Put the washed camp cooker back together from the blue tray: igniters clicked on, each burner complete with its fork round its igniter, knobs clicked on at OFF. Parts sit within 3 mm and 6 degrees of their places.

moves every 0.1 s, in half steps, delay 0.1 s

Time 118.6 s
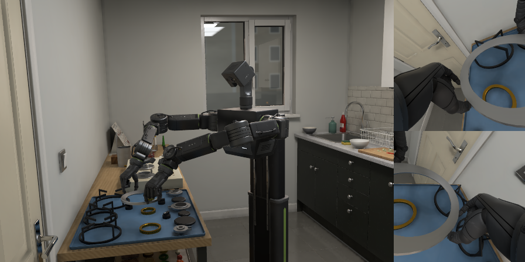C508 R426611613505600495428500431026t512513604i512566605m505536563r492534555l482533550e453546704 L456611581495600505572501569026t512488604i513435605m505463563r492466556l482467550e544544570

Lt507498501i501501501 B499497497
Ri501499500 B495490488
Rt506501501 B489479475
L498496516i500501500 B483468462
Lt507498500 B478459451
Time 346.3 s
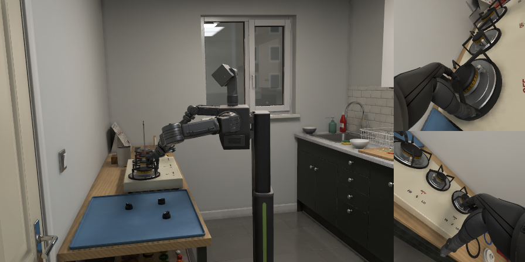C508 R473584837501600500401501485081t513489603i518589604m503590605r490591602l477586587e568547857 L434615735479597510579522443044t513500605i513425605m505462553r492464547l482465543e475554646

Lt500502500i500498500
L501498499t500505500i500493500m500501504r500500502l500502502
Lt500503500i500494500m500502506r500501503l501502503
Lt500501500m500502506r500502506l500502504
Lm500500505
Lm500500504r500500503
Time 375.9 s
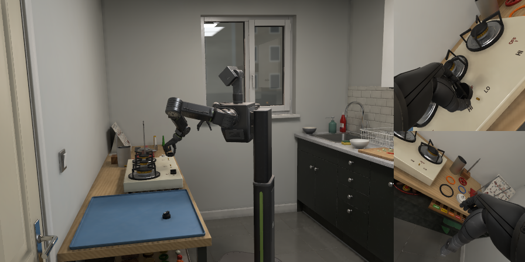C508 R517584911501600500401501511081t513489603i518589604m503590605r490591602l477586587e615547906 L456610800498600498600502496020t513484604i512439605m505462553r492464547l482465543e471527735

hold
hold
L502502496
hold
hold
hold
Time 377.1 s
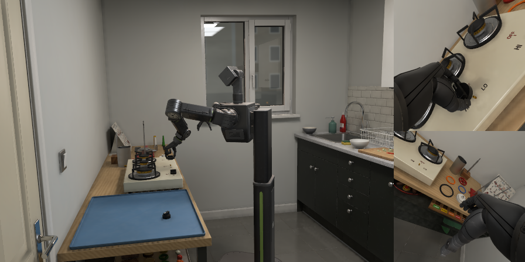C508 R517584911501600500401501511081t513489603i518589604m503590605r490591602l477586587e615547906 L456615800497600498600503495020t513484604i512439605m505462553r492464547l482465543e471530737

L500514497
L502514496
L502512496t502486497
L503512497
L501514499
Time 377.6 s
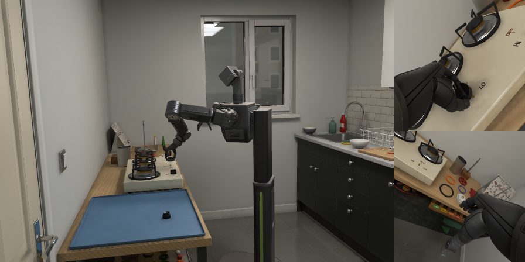C508 R517584911501600500401501511081t513489603i518589604m503590605r490591602l477586587e615547906 L456618800497600498600503495020t511483604i512439605m505462553r492464547l482465543e470532738

L501514499
L500514497
L502514496
L502512496
L503512497
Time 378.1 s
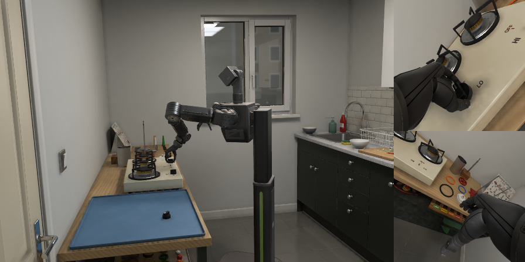C508 R517584911501600500401501511081t513489603i518589604m503590605r490591602l477586587e615547906 L456621800497600498600503494020t512484604i512439605m505462553r492464547l482465543e470534739

L501512499
L501514499
L500514497
L500514497
L502514496t503485497
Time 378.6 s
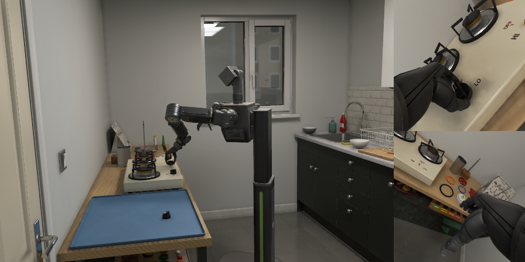C508 R517584911501600500401501511081t513489603i518589604m503590605r490591602l477586587e615547906 L456624800497600498600503494020t512484604i512439605m505462553r492464547l482465543e470536739

L502514496
L500512497e500504508
hold
hold
hold
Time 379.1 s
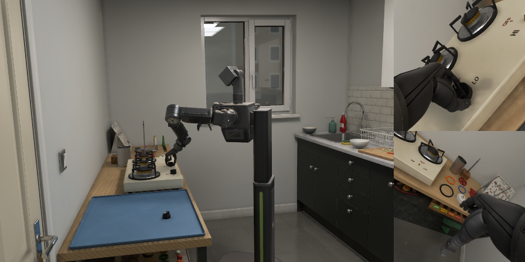C508 R517584911501600500401501511081t513489603i518589604m503590605r490591602l477586587e615547906 L456626800497600498600503494020t513484604i512439605m505462553r492464547l482465543e469537740

hold
L500500497t500489498i501511498
Lt500496500i500504500
L500498497t500501500i500499500
Lt500501500i500499500
Lt500502500i500498500
Lt500502500i500498500
L503492497t500505500i500494500m500500501r500501501l500500501
L503482497t500506500i500493500m500501505l500500502
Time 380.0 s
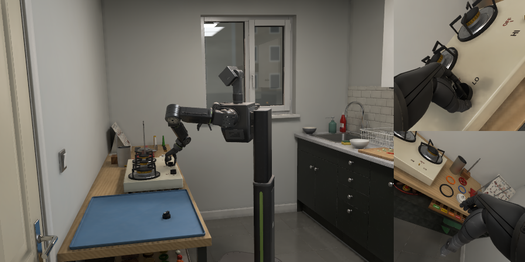C508 R517584911501600500401501511081t513489603i518589604m503590605r490591602l477586587e615547906 L456626800497600498600503494025t513487605i512437606m505462553r492464547l482465543e470537740

L500464497t500504500i501495500m500500505r500500504l500501503
L494452497t500501500m500500505r500501504l501502505
L476452495m500500505r500501507l500501503
L459462495r500501505e505476485
L451478495m500500503l500500501e503484489
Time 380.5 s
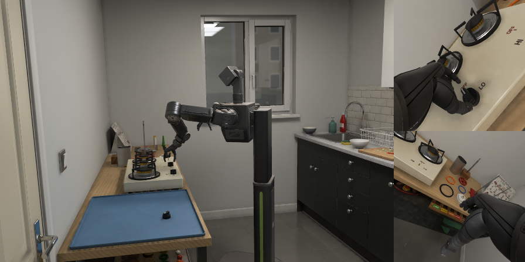C508 R517584911501600500401501511081t513489603i518589604m503590605r490591602l477586587e615547906 L454619800497600498600503494031t513491605i513431606m505463560r492466553l482467548e470533738

L459490495l501501502
L473496495m500500501r500500501
hold
L497498497l500500501
hold
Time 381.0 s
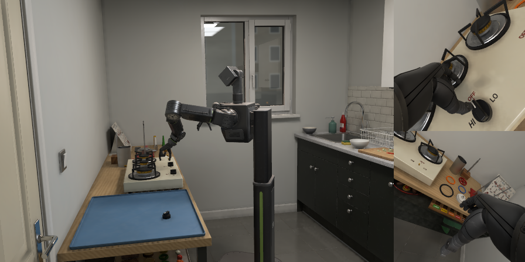C508 R517584911501600500401501511081t513489603i518589604m503590605r490591602l477586587e615547906 L447617800497600498600503495031t513491605i513431606m505463562r492466555l482468550e470531736

hold
L501506499
L503514500501498499500
L503520500
L501520499
L502516496500500500500
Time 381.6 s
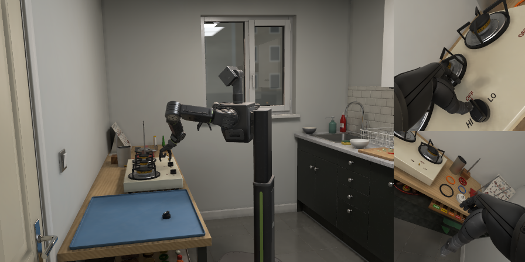C508 R517584911501600500401501511081t513489603i518589604m503590605r490591602l477586587e615547906 L447619800498600498600502495031t513491605i513431606m505463562r492466556l482467550e470533737

L502514496
L502516496
hold
hold
hold
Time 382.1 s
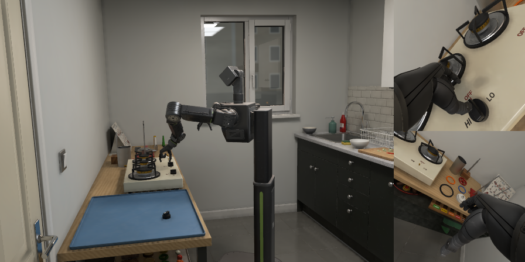C508 R518584911500600500401500511081t513489603i518589604m503590605r490591602l477586587e614547906 L447620800498600498600502495031t512490604i513431606m505463562r492466556l482467550e470534737

L500518494
L502522496t501501501
hold
hold
hold
L502502496t502501501
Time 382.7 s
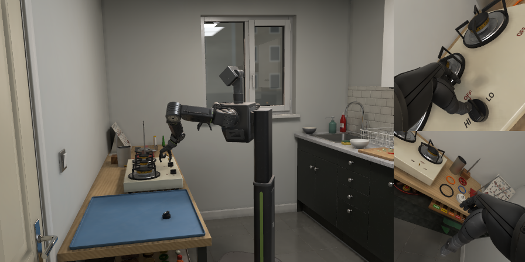C508 R518584911500600500401500511081t513489603i518589604m503590605r490591602l477586587e614547906 L447620800499600498600501495031t512490604i513431606m505463562r492466556l482467550e470534737

L501482499e503484503
L501458499e506468497
L503432492e510454485
L508426456e514450448
L512432417501498501500t500500499e520454411
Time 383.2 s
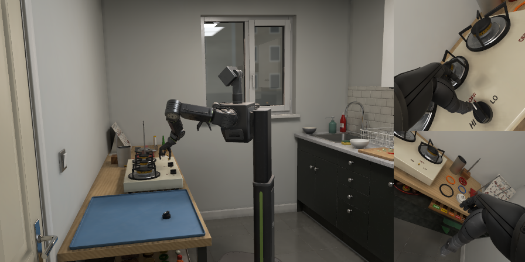C508 R517584911501600500401501511081t513489603i518589604m503590605r490591602l477586587e615547906 L447613800498600498600502495032t513492605i513431606m505463562r492466556l482467550e471530736

L512456380500496500500t499499499e525470382
L511476359e534484368
L511492353499496499500e541512349
L514498350500496497500e556538338
L516500352501496499500e574568326
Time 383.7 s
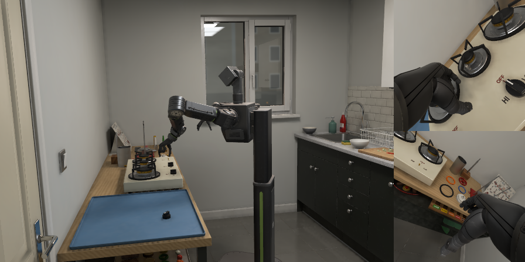C508 R517584910501600500401501510081t513489603i518589604m503590605r490591602l477586587e615547906 L449606776498600498600502497031t513491604i513431606m505463562r492466556l482467550e476524713

L517502350501496499500e595586331
L517502350500494500500e616596338
L516502352500494500500e633596358
L514502350500494500500
L514500348500494500500
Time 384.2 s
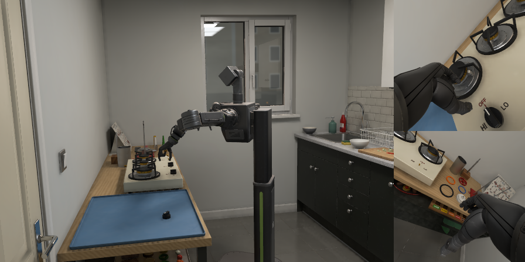C508 R517584910501600500401501511081t513489603i518589604m503590605r490591602l477586587e615546906 L452606746498600499600502500031t513491604i513431606m505463562r492466556l482467550e496541679

L516500349500494500500
L516500349499494499500e654548444
L514500350499494499500e644538462
L514500350497494500500e635532476
L514500350499494501500
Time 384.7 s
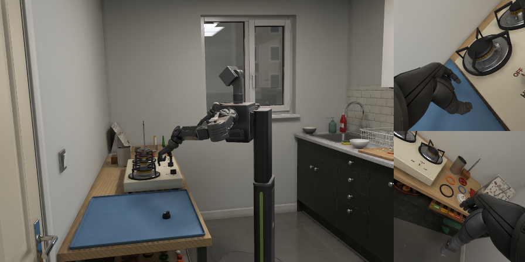C508 R517584910501600500401501511081t513489603i518589604m503590605r490591602l477586587e614547906 L455606715499600500600501504031t513491604i513431606m505463562r492466556l482467550e529553662

L516500352500494500500
L516500352500494500500
L514500353500494500500e578506503
L513500352500494500500e561508505
L513500352500494500500
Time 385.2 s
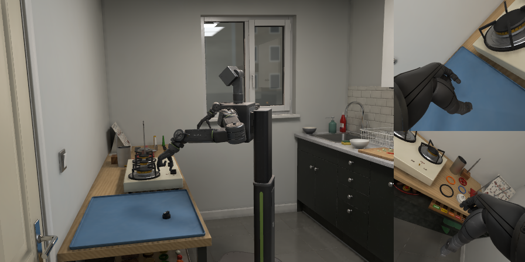C508 R517584910501600500401501511081t513489603i518589604m503590605r490591602l477586587e614547906 L458606685499600500600501508031t513491604i513431606m505463562r492466556l482467550e551557661

L516502352500494500500
L516506352e523502503
L514512353497494500500
L514518353
L514528356497494500500
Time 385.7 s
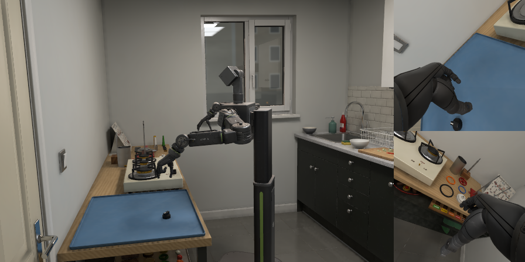C508 R517584910501600500401501511081t513489603i518589604m503590605r490591602l477586587e614547906 L461608655500600501599500511031t513491604i513431606m505463562r492466556l482467550e558557662

L513540360e475518499
L511558370500496500500e462528501
L511574384500496500500e452536502
L509586411e452536505
L507586438497496500500e456542506
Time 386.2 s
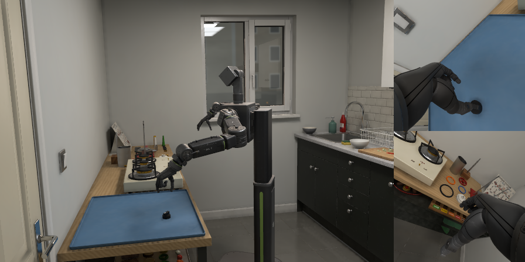C508 R517584910501600500401501511081t513489603i518589604m503590605r490591602l477586587e614547906 L463618628500600501599500514031t513491604i513431606m505463562r492466556l482467550e552561662

L504574466e470540509
L502556484
L502534496
L501516499
hold
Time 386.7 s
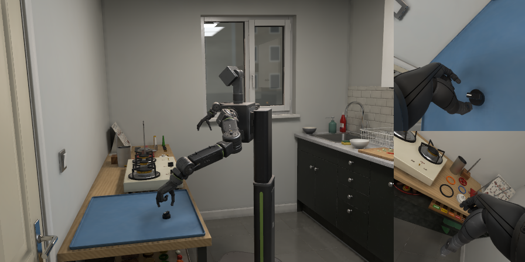C508 R517584910501600500401501511081t513489603i518589604m503590605r490591602l477586587e614547906 L464631622500600500599500516031t513491604i513431606m505463562r492466556l482467550e546568663

hold
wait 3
L501498504
hold
hold
hold
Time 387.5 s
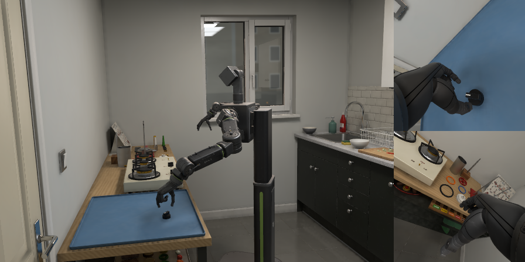C508 R517584910501600500401501511081t513489603i518589604m503590605r490591602l477586587e614547906 L464632622500600500599500516031t513491604i513431606m505463562r492466556l482467550e546569663

hold
L503514503
L504528504
L504548504
L503558503
L501556501
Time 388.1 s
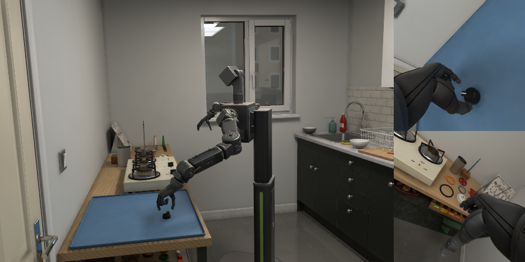C508 R517584910501600500401501511081t513489603i518589604m503590605r490591602l477586587e614547906 L464637622500600500599500516031t513491604i513431606m505463562r492466556l482467550e546570664

L500542500
L500524500
hold
hold
L503500500t500497500i500502500
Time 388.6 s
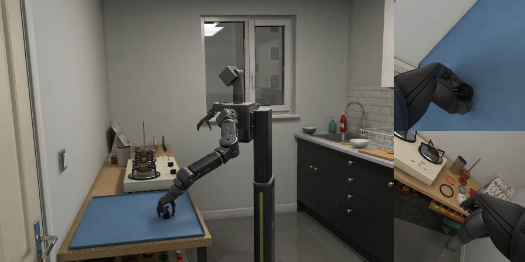C508 R517584910501600500401501511081t513489603i518589604m503590605r490591602l477586587e614547906 L464644622500600500599500516031t513491604i513431606m505463562r492466556l482467550e543575665

Lt500495500i500504500
Lt500495500
Lt500495500i500505500
Lt500496500i500505500
Lt500496500i500506500
Lt500496500i500503500
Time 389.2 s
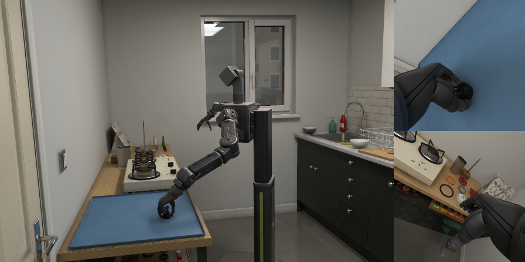C508 R517584910501600500401501511081t513489603i518589604m503590605r490591602l477586587e614547906 L464644622500600500599500516022t513485604i513436606m505463562r492466556l482467550e543575666

Li500505499
Lt501491499i501510498m500500498r500500498l500500498
Lt501487497i501514496m500500497l501500498
Lr500500497
Lt501485497i502514497m500500497l501499498
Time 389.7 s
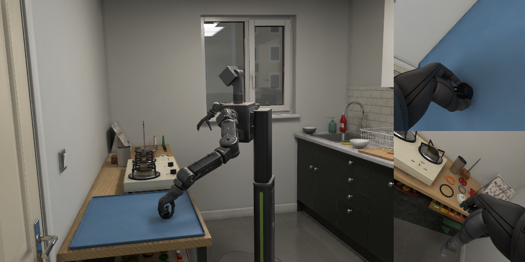C508 R517584910501600500401501511081t513489603i518589604m503590605r490591602l477586587e614547906 L464644622500600500599500516020t513484605i513439605m505463560r492466554l482467548e543575666

Lm500500497r500500498
Lr500500498l500500498
Li501514497m500500497r500500498l500500498
hold
Lm500500498r500500498l500500498
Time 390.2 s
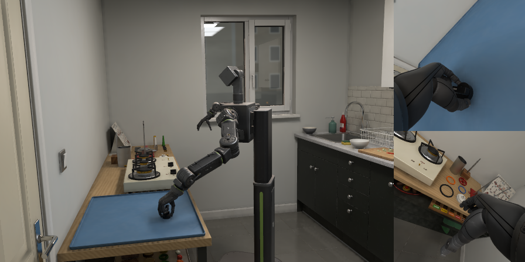C508 R517584910501600500401501511081t513489603i518589604m503590605r490591602l477586587e614547906 L464644622500600500599500516020t513483604i513439605m506463556r492466551l482467546e543575666

L501488501m500500498r500500498
L501470501
L501440507500502500500
L500410517501506499500m500499499r499499499l500499499
L499390540501508499500
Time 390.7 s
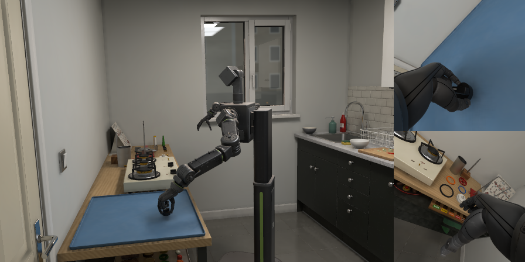C508 R517584910501600500401501511081t513489603i518589604m503590605r490591602l477586587e614547906 L464638623500600500599500515020t513483604i512439605m506463554r492466549l482467544e544572665

L496386568500510500500
L494398595500512500500
L493416617500512500500r500499499l500499499e550464497
L493434631500514500500e538476499
L493450640501514499500
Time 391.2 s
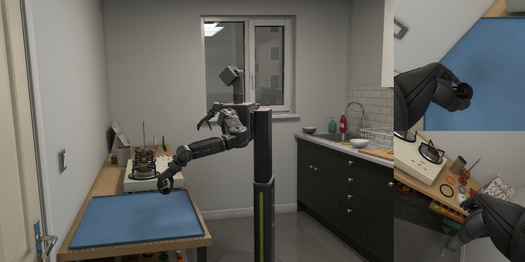C508 R517584910501600500401501511081t513489603i518589604m503590605r490591602l477586587e614547906 L463618639500600500600500508020t513483604i512439605m506462553r491465548l482465543e554562662

L493464646503516500500
L493476648503516500500
L491484650503516500500e496496498
L490488651503516500500e483498497
L490492651503518500500e472504497
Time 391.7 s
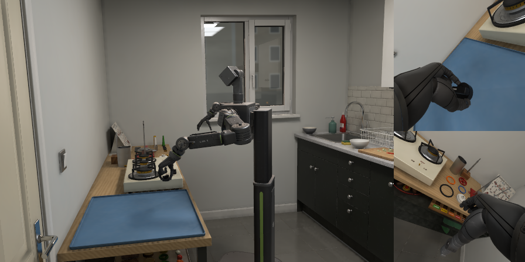C508 R517584910501600500401501511081t513489603i518589604m503590605r490591602l477586587e614546906 L461611668501600500600499498020t513483604i512439605m506462553r491465547l482465543e558558662

L493496651503518500500e458500496
L493498651500518500500e446500496
L491498650500518500500e432494496
L491500650501518501500e422492497
L493500648503520500500e409488501
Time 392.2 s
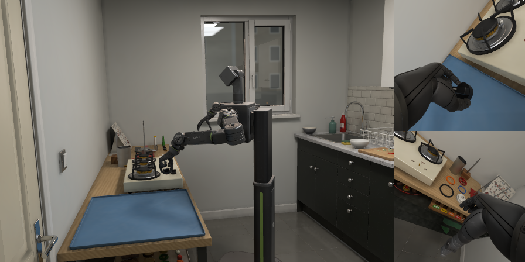C508 R517584910501600500401501511081t513489603i518589604m503590605r490591602l477586587e614547906 L458611699501600499599499485020t513483604i512439605m506462553r491465547l482465543e549558661

L493500648503520500500e394480508
L493498648501520499500
L491498647500518500500
L493498648503518500500
L493498648503518500500
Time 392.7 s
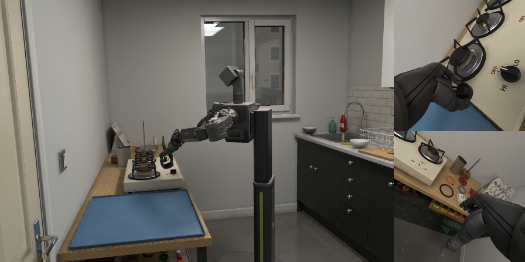C508 R517584910501600500401501511081t513489603i518589604m503590605r490591602l477586587e614547906 L456611729501600499596499472020t513483604i512439605m506462553r491465547l482465543e526553663

L496498648503520500500
L494498647500520500500
L494498647501520501500
L493498648503518500500
L493498648503518500500e390476622
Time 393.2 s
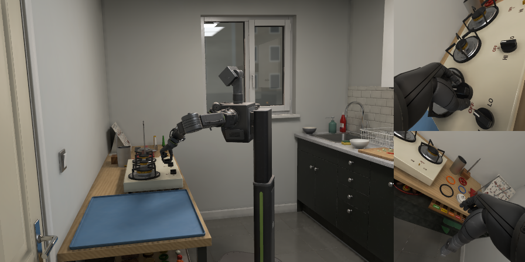C508 R517584910501600500401501511081t513489603i518589604m503590605r490591602l477586587e614547906 L454611760501600500592499460020t513483604i512439605m506462553r491465547l482465543e497545678

L493498648503518500500e403482630
L494498647501518501500e415484637
L494498647501516501500
L493498646501516501500
L491498647501516501500
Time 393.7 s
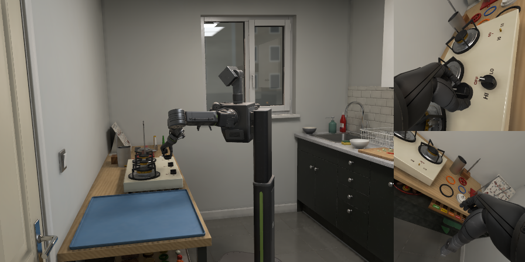C508 R517584911501600500401501511081t513489603i518589604m503590605r490591602l477586587e615547906 L452611790501600500586499449020t513483604i512439605m506462553r491465547l482465543e477541704

L490498645501516501500e465502636
L490496645503514500500e476500637
L490496645503514500500t500486497r500499499
L490496645503514500500
L491496644501512501500
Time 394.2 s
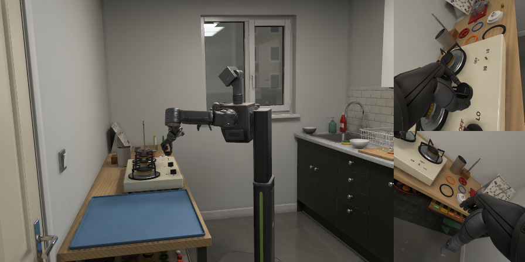C508 R517584911501600500401501511081t513489603i518589604m503590605r490591602l477586587e615547906 L450611821501600500580499440020t512483604i512439605m506462553r492464547l482465542e469541732

L490496634501512501500e513516629
L490498620501510501500e519518615
L491502595e521518594
L493510565501504501500e517524567
L495514535501502501500e512518541
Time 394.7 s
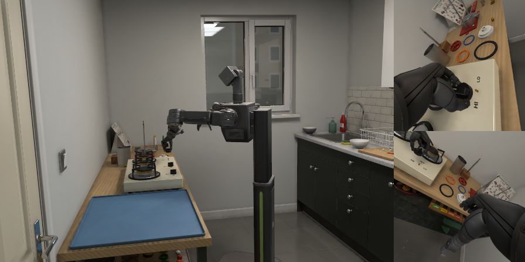C508 R517584911501600500401501511081t513489603i518589604m503590605r490591602l477586587e615546906 L449611847502600500575499434020t512483604i512439605m506462553r492464547l482465542e472544757

L495508515
hold
hold
L500500497501500501500
hold
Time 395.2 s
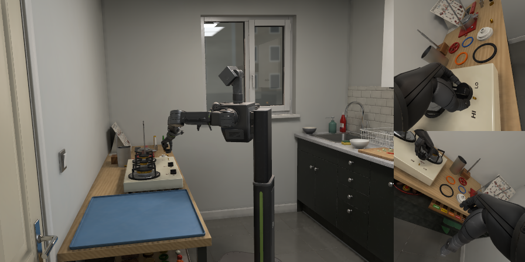C508 R517584911501600500401501511081t513489603i518589604m503590605r490591602l477586587e615546906 L448613850501600500575499434020t512483604i512439605m506462553r492464547l482465542e473546762

hold
hold
L502500493
L500504492
L500508492499500499500
L500512494499498499500
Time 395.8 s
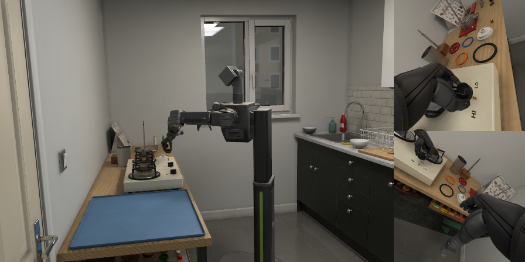C508 R517584911501600500401501511081t513489603i518589604m503590605r490591602l477586587e615546906 L448613850501600501575500434020t512483604i512439605m506462553r492464547l482465542e473546762

L502512496
L501512499
L501512499
L503512497t502485497
L502514496
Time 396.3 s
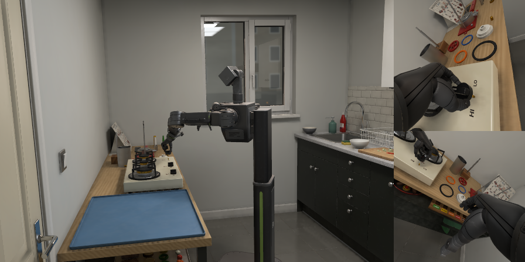C508 R517584911501600500401501511081t513489603i518589604m503590605r490591602l477586587e615546906 L448616850501600500575499434020t512483604i512439605m506462553r492464547l482465542e473548762

L502512496
L500512497
L500512497
L501512499
L503512497
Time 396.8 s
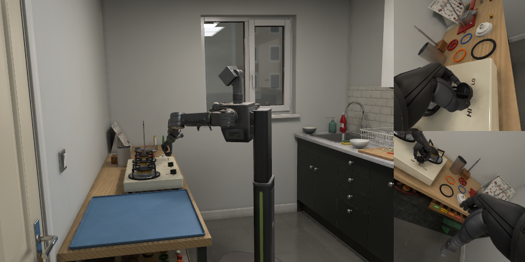C508 R517584911501600500401501511081t513489603i518589604m503590605r490591602l477586587e615546906 L448619850501600500575499434020t512483604i512439605m506462553r492464547l482465542e473550763

L503512497
L502514496
L500514497
L500512497
L501512499
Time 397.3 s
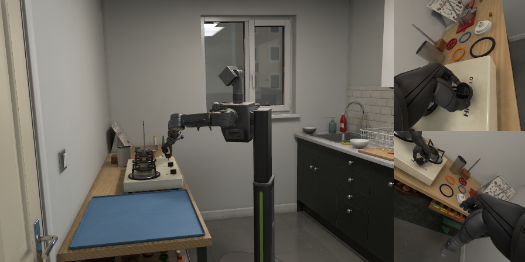C508 R517584911501600500401501511081t513489603i518589604m503590605r490591602l477586587e615546906 L448622850502600500575499434020t512483604i512439605m506462553r492464547l482465542e474552763

L503512497
L503514497
L503514497
L501516499
L501512499
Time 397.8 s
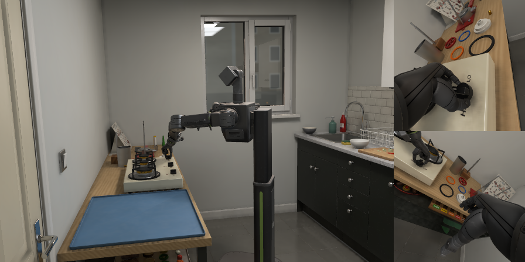C508 R517584911501600500401501511081t513489603i518589604m503590605r490591602l477586587e615546906 L448625850501600500576499434020t512483604i512439605m506462553r492464547l482465542e474554764

hold
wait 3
L500502497t501493499i501507499
L500500497t500499500i500500501
L500498497t500501500i500499500
Lt500501500i500498500
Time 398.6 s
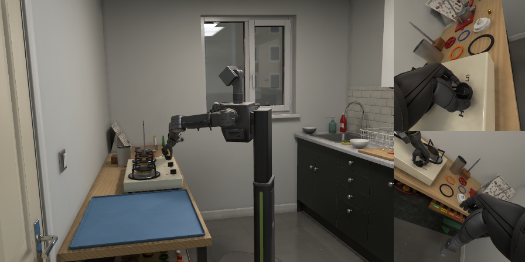C508 R517584911501600500401501511081t513489603i518589604m503590605r490591602l477586587e615546906 L448626850501600500575499434022t512484605i512438606m506462553r492464547l482465542e474555764

Lt500502500i500498499
L502496496t500502500i500497500
L502490496t500507500i500494500m500501503r500501503l500501503
L503480497t500505500m500500505e499486501
L501464499t501504500m500500505r500502506l500502505e499474501
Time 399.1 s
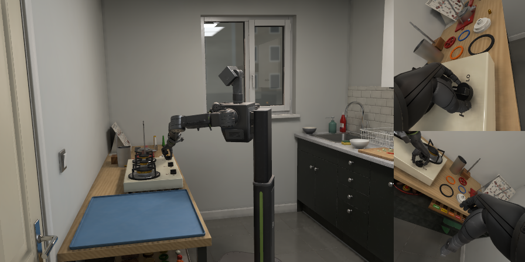C508 R517584911501600500401501511081t513489603i518589604m503590605r490591602l477586587e615546906 L448625850501600500575499434029t512489605i512433605m506463554r492464548l482465544e474554764

L496452501t501501500m500500505r500501503l500501502
L481454512m500501504
L466464522m500501504r500500502l501500501
L461480526
L467490521
